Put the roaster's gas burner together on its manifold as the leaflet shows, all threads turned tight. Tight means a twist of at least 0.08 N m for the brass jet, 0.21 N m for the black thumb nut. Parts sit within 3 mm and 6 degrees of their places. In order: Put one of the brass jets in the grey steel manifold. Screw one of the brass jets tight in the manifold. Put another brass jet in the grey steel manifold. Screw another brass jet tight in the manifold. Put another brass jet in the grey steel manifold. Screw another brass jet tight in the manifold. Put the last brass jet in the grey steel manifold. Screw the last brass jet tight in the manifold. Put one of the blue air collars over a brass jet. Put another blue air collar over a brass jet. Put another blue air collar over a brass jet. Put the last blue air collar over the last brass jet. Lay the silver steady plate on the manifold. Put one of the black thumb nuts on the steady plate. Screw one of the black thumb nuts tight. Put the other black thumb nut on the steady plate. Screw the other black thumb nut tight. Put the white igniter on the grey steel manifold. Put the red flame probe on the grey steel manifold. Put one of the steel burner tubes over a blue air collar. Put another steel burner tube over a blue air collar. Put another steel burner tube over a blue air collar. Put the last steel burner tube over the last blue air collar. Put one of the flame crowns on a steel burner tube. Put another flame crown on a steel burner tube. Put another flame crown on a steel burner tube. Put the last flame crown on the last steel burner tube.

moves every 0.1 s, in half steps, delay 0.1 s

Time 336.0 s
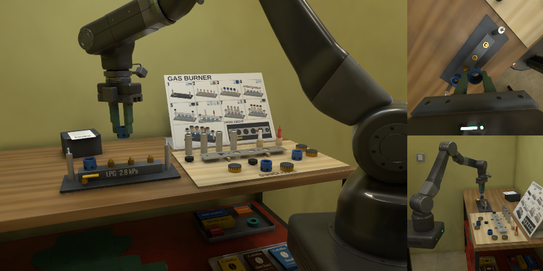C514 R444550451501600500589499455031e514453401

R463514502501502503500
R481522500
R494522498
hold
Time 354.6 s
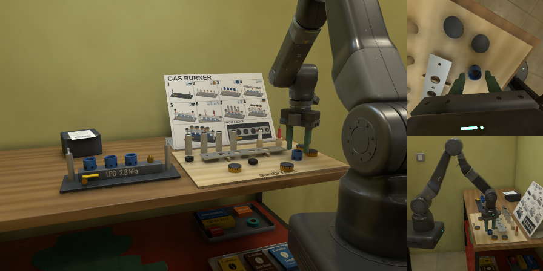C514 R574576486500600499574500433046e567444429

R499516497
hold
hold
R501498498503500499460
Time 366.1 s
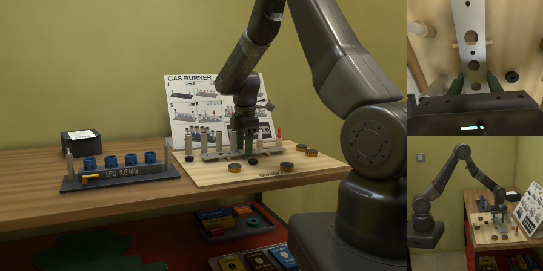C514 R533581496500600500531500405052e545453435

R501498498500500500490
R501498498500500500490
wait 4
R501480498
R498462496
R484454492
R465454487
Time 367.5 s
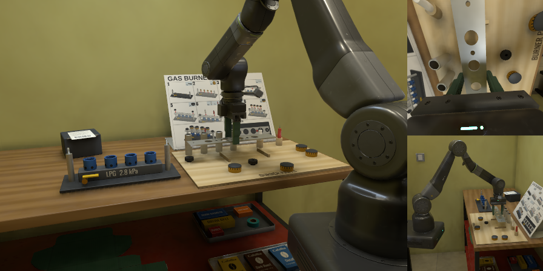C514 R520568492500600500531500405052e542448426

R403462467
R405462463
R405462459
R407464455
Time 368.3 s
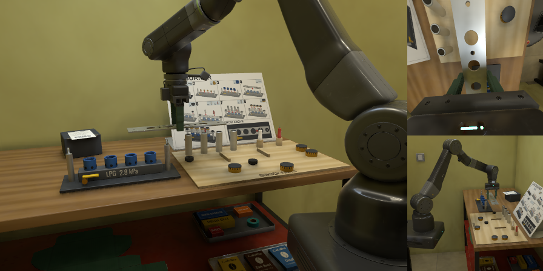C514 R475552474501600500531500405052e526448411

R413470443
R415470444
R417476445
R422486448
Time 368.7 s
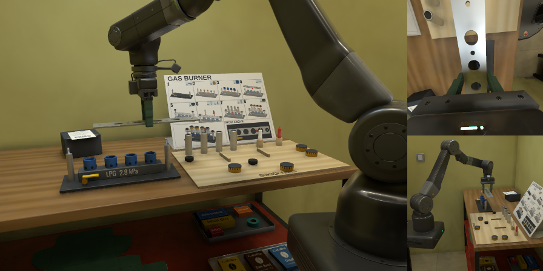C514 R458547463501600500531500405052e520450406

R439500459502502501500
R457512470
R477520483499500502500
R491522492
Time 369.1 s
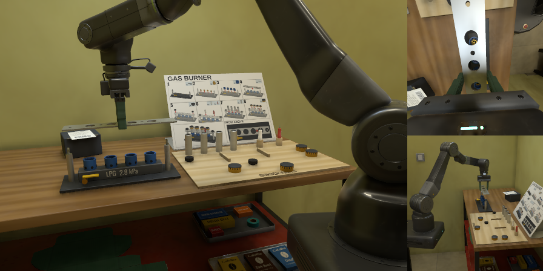C514 R443548454501600501530500405052e512454403

R499512497
hold
hold
R503496499
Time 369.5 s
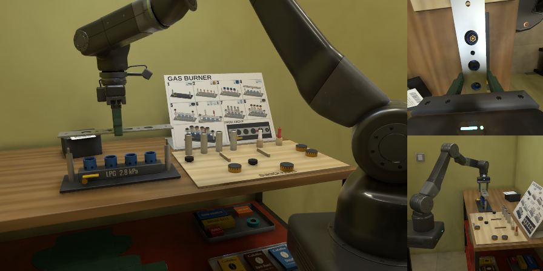C514 R442551453500600500530500405052e511456403

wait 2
R504516498
R504534498
R504538498
R504530498
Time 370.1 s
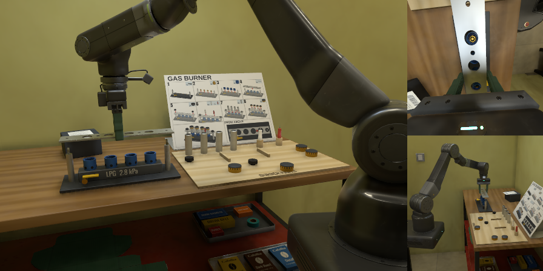C514 R442557453500600500530500405052e509457404

R504522498
R501518498
R501516498
R501512498
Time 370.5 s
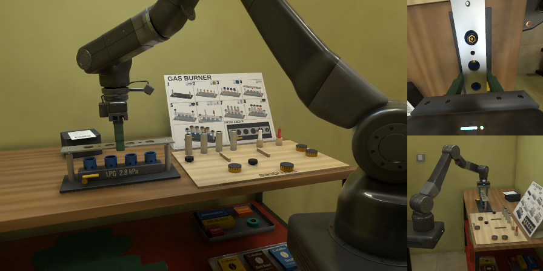C514 R442562453500600500530500405052e508459404

R503504499
hold
hold
R503500499500500500510
hold
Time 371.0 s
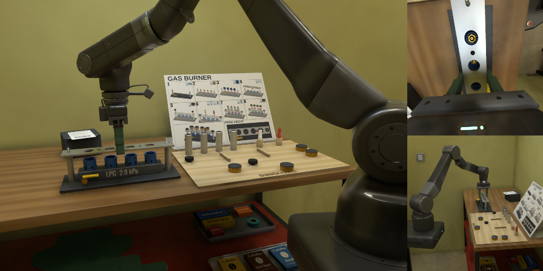C514 R442564453500600500530500405052e507460405

hold
hold
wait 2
R506484502502496501500
R510470506502490501500
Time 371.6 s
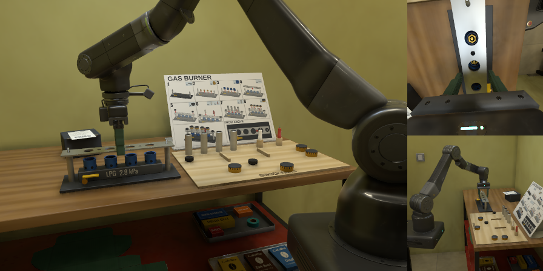C514 R442564453500600500531500405062e508459405

R517468511500486500500
R521478516500480500496
R525484523500472500500
R531486529500468500493
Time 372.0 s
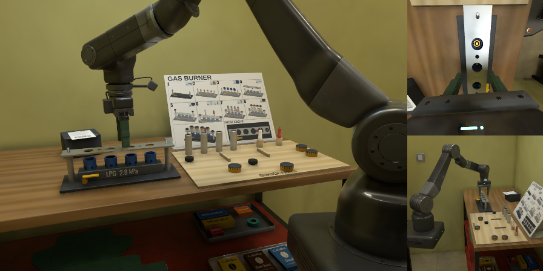C514 R445559456500600500541500409062e510457405

R535490531500466500500
R536494530500464500500
R536496530500462500500
R536498530501462498495
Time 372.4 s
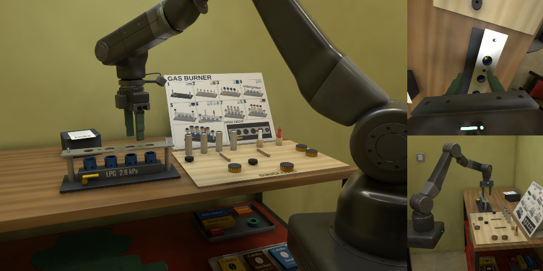C514 R452557463500600500563500422055e514455408

R537498531501462498500
R536498532500464500500
R537496531500464500500
R537498528500462500496
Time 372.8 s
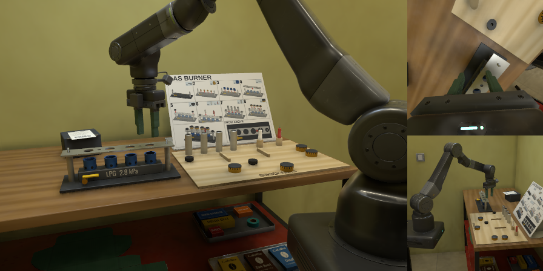C514 R460557470500600500583500444050e517454412

R538498526500462500500
R538500526500464500500
R539500525500464500500
R540498523500462500497
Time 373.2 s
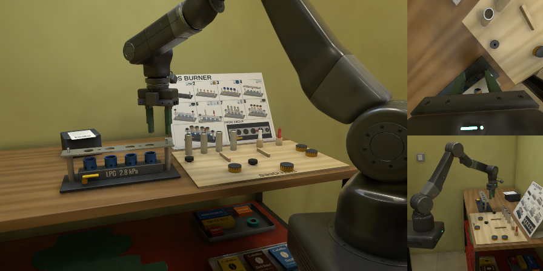C514 R468557476500600500595500469046e521453415

R540498519502462501500
R541498517502466501500
R537498512501468498500
R536500506501472498500
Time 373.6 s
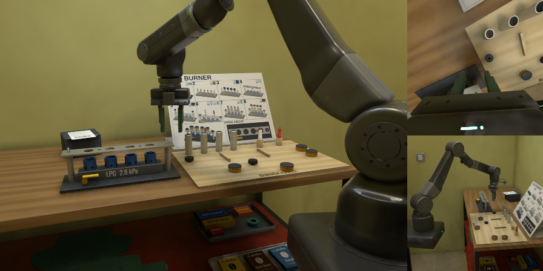C514 R477557482499600500600501500043e526451417

R532504502500476500500
R529508502500478500500
R527516503500480500500
R527526503500480500500
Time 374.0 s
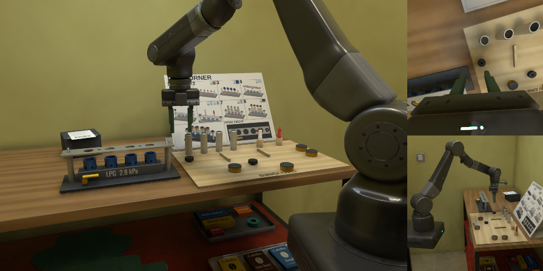C514 R483558482500600500599500517043e528450418

R523544501500482500500
R519556500500488500500
R510550499500494500500
R504534500
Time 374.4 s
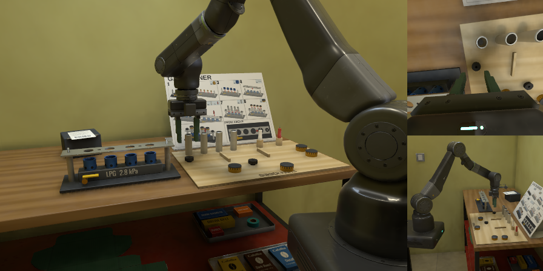C514 R488568483500600500596500530043e527453421

R504516498
hold
hold
R501498498
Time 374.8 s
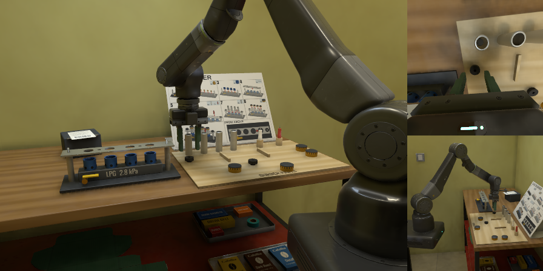C514 R488572483500600500595500530043e526454423

hold
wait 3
R501518498
R501536498
R501540498
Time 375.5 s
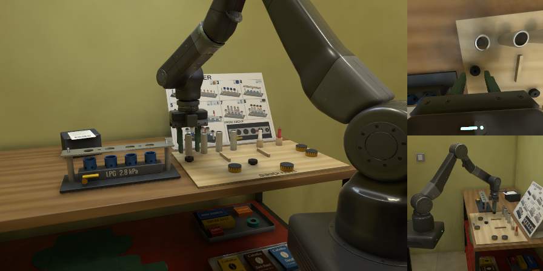C514 R488575483500600500595500530043e525455423

R501532498
R501516498
hold
R503498499
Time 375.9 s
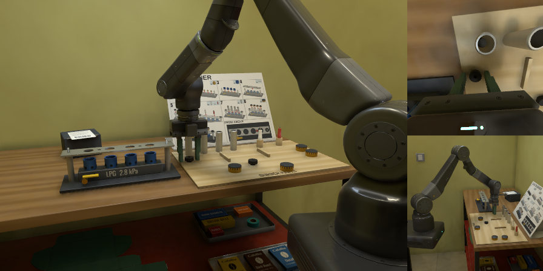C514 R488581483500600500595500530043e523459426

R503498499500500500475
hold
hold
R501498498
hold
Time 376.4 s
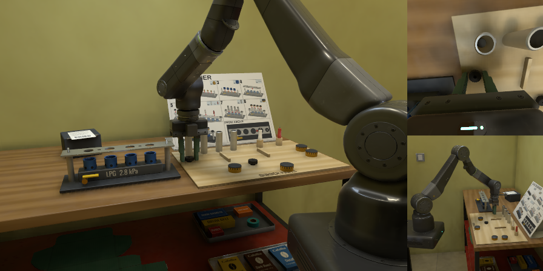C514 R488581483500600500595500530027e523459426

hold
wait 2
R501480498
R498462499502498501500
R486456496502492501500
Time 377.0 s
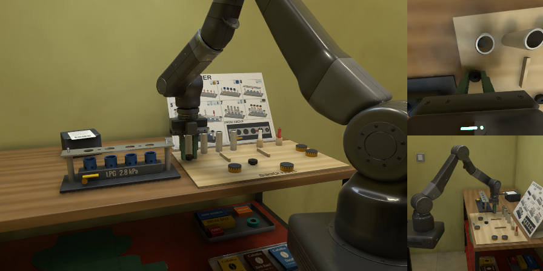C514 R488579483500600500595500530027e523458425

R469460492500484500500
R450464489499474497500
R436464488500466500500
R430466487500464500500
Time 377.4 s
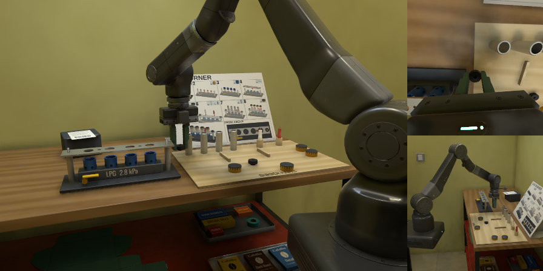C514 R479570482500600500589499545027e523456421

R429466485500462500500
R429468485500462500500
R430470484500462500500
R430470479500462500500
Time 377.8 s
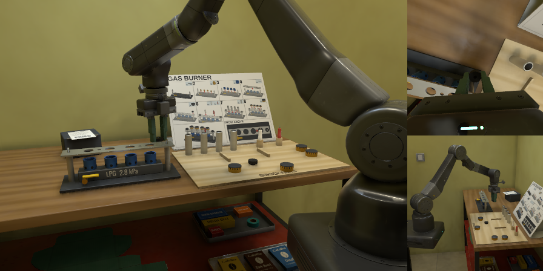C514 R463563479501600500573499568027e517458418

R432470476499462502500
R436470471499462502500
R436472466500462500500
R438470463502462501500
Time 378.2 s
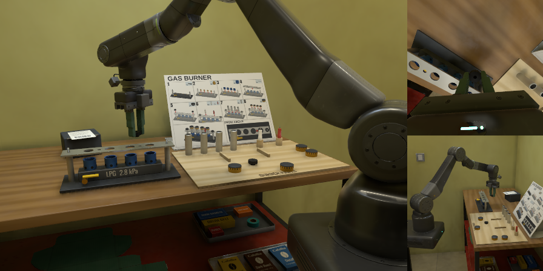C514 R448557474501600500550500587027e510462415

R440470460502462501500
R442472456500464500500
R443472452500464500500
R445472449499462502500
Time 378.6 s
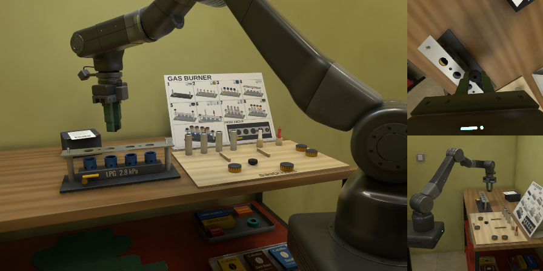C514 R434551465501600501523499597027e505465410

R448472448499462502500
R448474448500462500500
R451478447500464500500
R454484449500466500500
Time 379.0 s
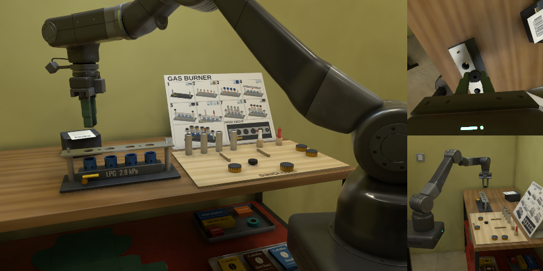C514 R420545452500600501491499600027e498468403

R457490456500470500500
R466502464500476500500
R475512472499482502500
R486520484499488502500
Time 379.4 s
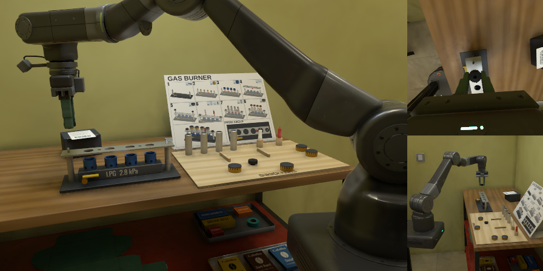C514 R413545445501600501473500596027e494472400

R495522492
R499516497
hold
hold
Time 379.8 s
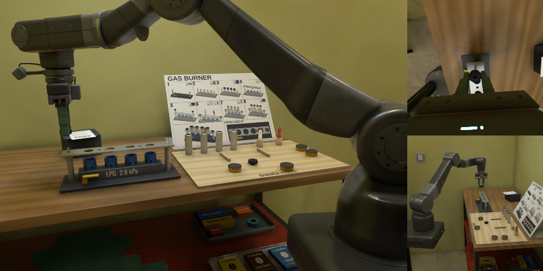C514 R411549443500600500470500595027e492474400

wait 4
R503518499
R504536500
R503540502
R502532501
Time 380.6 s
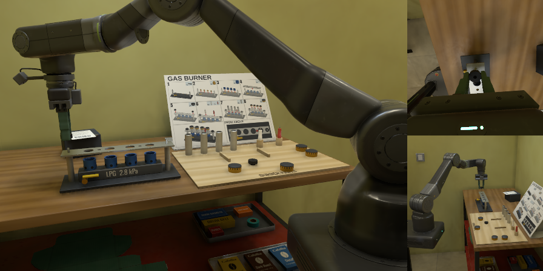C514 R411553443500600500470500595027e491475400

R503524499
R504518498
R501510498
hold
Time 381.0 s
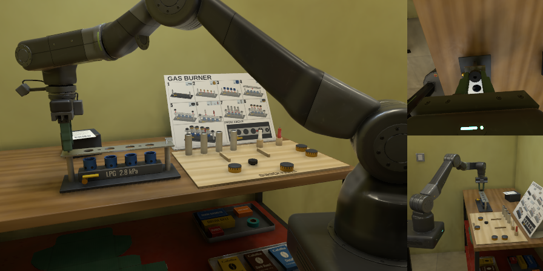C514 R412559443500600500470500595027e491476400

R503500499
hold
R503500499500506500500
R503500499500542500500
R503500499500582500500
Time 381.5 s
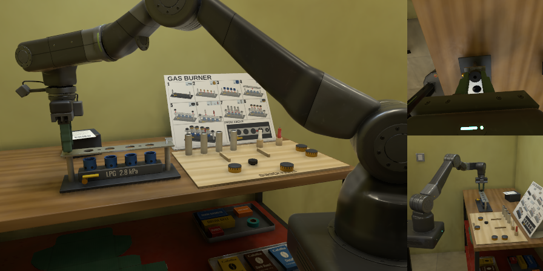C514 R411559443500600500476500597027e490477400

R503500499500598500500
R503500499500602500500
R503500499500602500500
R503500499500602500500
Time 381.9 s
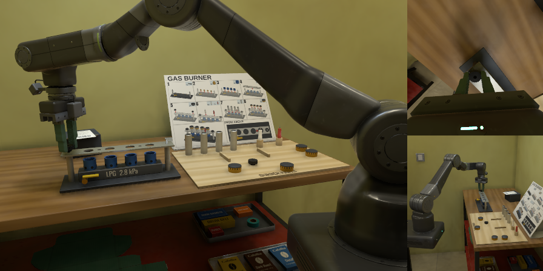C514 R411560443500600500539500592027e490477400

R503500499500602500500
R503500499500602500500
R503500499500602500500
R503500499500602500500
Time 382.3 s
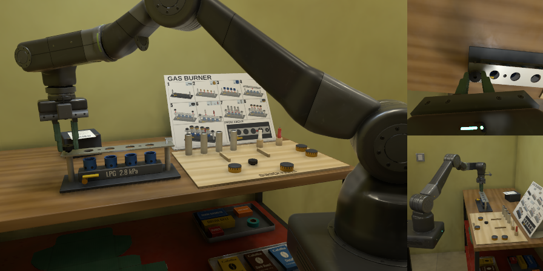C514 R411560443500600500592500539027e490477400

R503500499500602500500
R503500499502602501500
R504500500502602501500
R504500500500602500500
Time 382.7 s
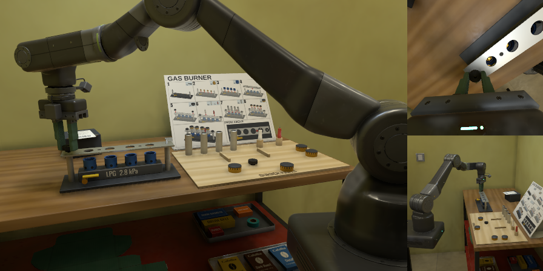C514 R411560443500600500593500463027e490477400

R504500500500602500500
R504500500502604501500
R504500500502604501500
R504500500500594500512
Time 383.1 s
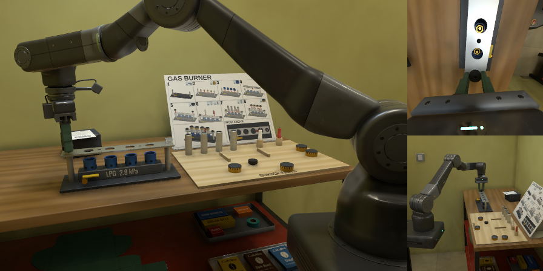C514 R411560443500600500539500408027e490477400

R504500500500558500500
hold
hold
R501498498502494501500
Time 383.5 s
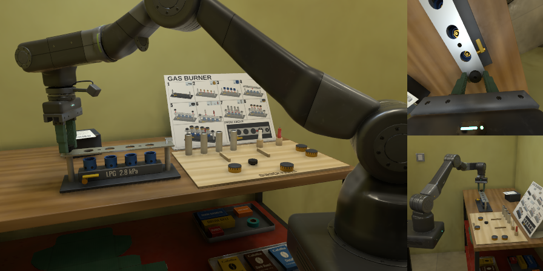C514 R412560444500600500495500400039e490477400

R501498498500458500500
R502498497500418500500
R503498499500402500500
R503496499500400500500
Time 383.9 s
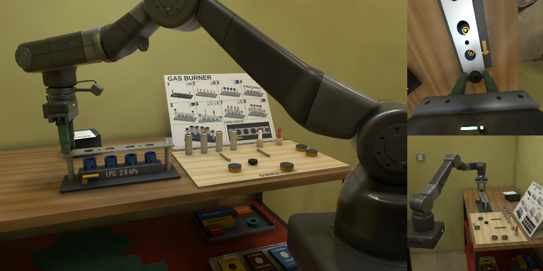C514 R412560444500600500526500404039e490477400

R503498499500400500500
R501498498500400500500
R501498498500400500500
R501498498500400500500
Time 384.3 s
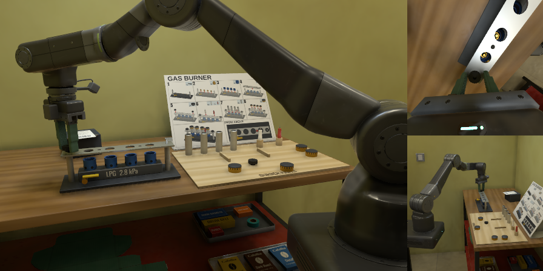C514 R412560443500600500586500449039e490477400

R503498499500400500500
R503498499500398500500
R503498499500398500500
R503498499500400500500
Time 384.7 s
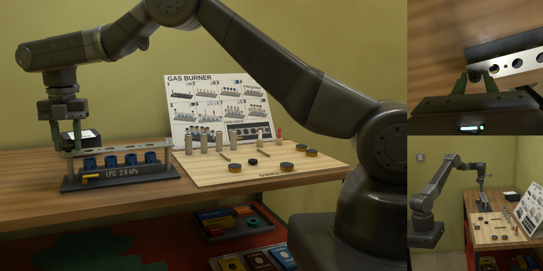C514 R412560443500600500595500532039e490477400

R503498499500400500500
R501498498500400500500
R501498498501400498500
R503498499501400498500
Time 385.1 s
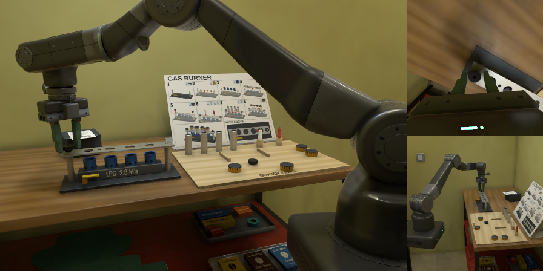C514 R411560443500600500546500589039e490477400

R503498499500400500500
R503498499500400500500
R501498498500400500500
R501498498500400500500
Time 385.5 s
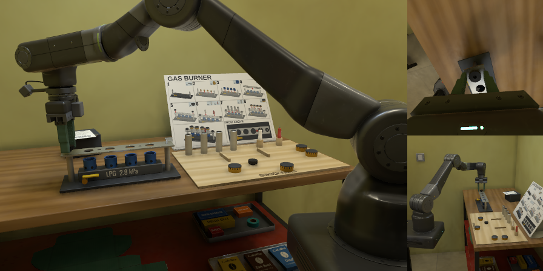C514 R412560443500600500472500596039e490477400

R503498499500398500500
R503498499500398500500
R503498499500400500500
R503498499500400500500
